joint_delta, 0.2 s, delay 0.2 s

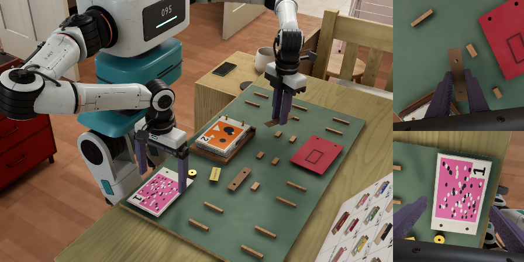R joints 99 70 -114 132 -99 76 -28, 325 -279 60, 0 0 -100, -100 0 0, 119. L joints 88 29 -93 92 -92 86 -52, 486 118 92, 1 0 -100, 91 -42 1, 23. Torso joints 378. Base. Camera 863 -970 844, -43 69 -58, 84 54 1

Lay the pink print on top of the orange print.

R535496467502508492502500 L516512481655504491277490 T497 B500500500
